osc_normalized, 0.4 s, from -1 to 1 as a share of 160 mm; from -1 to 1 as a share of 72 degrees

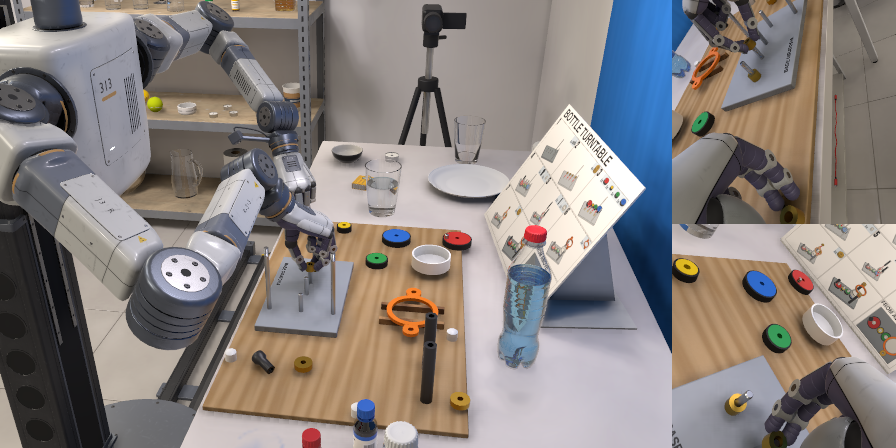R 438 22 64, 0 -1 -100, 87 50 0, 9, tips 16 34 124, 24 59 125, 6 58 125, -10 43 56, -22 42 51. L 348 269 25, 0 0 -100, -50 86 0, 27, tips 15 -26 124, 24 -68 126, 6 -68 125, -10 -40 66, -21 -40 59. Camera 632 -1004 689, -13 88 -46, 99 14 0

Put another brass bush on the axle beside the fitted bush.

[0.000, -0.001, -0.060, 0.000, 0.000, 0.000, 1.00, 0.000, 0.000, 0.000, 0.000, 0.000, 0.000, 0.000, 0.000, 0.000, 0.000, 0.000, 0.000, 0.000, 0.000, 0.000, -0.003, -0.001, -0.002, 0.000, 0.000, 0.000, 0.44, 0.000, 0.000, 0.000, 0.000, 0.000, 0.000, 0.000, 0.000, 0.000, 0.000, 0.000, 0.000, 0.000, 0.000, 0.000]
